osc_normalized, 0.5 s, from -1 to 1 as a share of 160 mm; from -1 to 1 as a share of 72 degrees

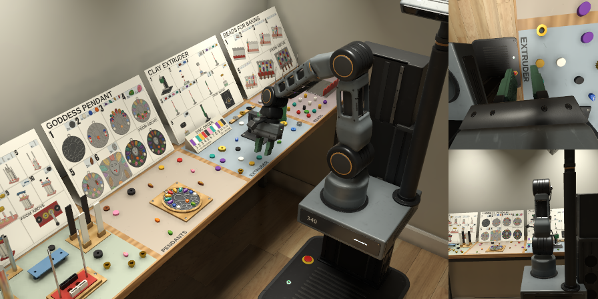R 102 -298 849, 38 4 -93, 11 -99 0, 27. Base. Camera 1399 518 1879, -66 -50 -56, -60 80 0

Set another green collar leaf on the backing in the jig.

[-0.745, -0.160, -0.021, -0.003, -0.036, -0.403, 0.42, 0.000, 0.000, 0.000]
